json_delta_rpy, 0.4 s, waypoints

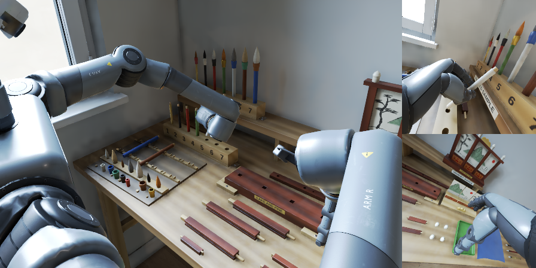R 539 -279 262, 0 0 -100, 100 0 0, 96, tips 17 -13 122, 29 106 123, 6 107 125, -18 107 121. L 696 426 154, 69 53 -50, 45 -85 -27, 9, tips 17 -33 124, 24 -58 125, 6 -58 125, -14 -42 56. Base. Camera 113 -542 711, 41 77 -49, 87 -49 -5

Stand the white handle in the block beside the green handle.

{"right": {"position": {"x": -0.4, "y": 0.0, "z": 0.1}, "thumb": {"thumb_x": 0.0, "thumb_y": 0.1, "thumb_z": 0.0}}, "left": {"position": {"x": -3.5, "y": 2.0, "z": -19.7}, "rotation": {"roll": 1.4, "pitch": -3.1, "yaw": -0.9}, "grip": 0.00, "thumb": {"thumb_x": 1.0, "thumb_y": -14.4, "thumb_z": -4.7}, "index": {"index_x": -1.0, "index_y": 7.1, "index_z": -2.3}, "middle": {"middle_x": 0.0, "middle_y": 6.3, "middle_z": -2.7}, "ring": {"ring_x": 0.1, "ring_y": 0.0, "ring_z": -0.1}}}
